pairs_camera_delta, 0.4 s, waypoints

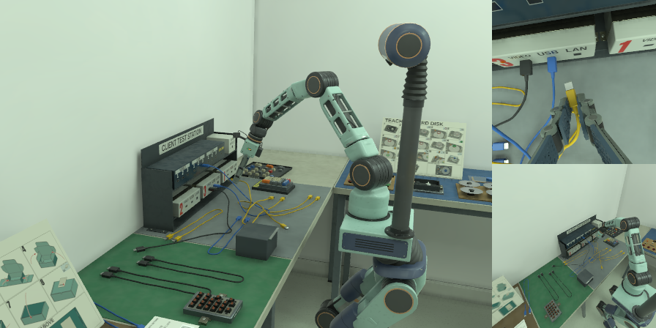R -38 60 2104, -39 87 30, 17 -25 95, 13. Base. Camera 1536, 2 -96 -27

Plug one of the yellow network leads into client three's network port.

position x=-36 y=+11 z=+26 rotation rx=+0.5 ry=+8.5 rz=+3.3 grip=-13 | base forward=+0 left=+0 turn_left=+0.0
